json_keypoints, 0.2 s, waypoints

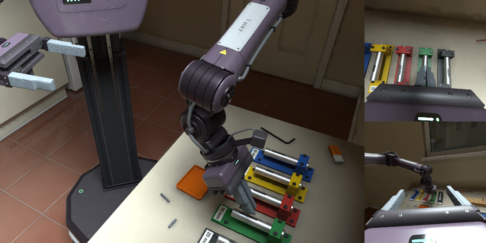R 389 -69 321, 45 89 -7, 89 -45 -2, 110. L 592 237 68, 42 37 -83, 69 -72 3, 4. Camera 945 -1 606, -75 21 -62, 27 96 0
{"right": {"points": [334.8, -175.6, 329.6, 330.8, -39.4, 322.6, 446.7, -98.2, 319.5]}, "left": {"points": [541.6, 193.2, 167.8, 600.1, 228.7, 68.5, 583.8, 245.7, 67.8]}}

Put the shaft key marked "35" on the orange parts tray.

{"right": {"points": [334.5, -175.5, 329.8, 330.6, -39.2, 322.7, 446.5, -98.1, 319.8]}, "left": {"points": [519.7, 201.2, 176.8, 585.0, 225.8, 78.7, 572.1, 241.3, 76.0]}}
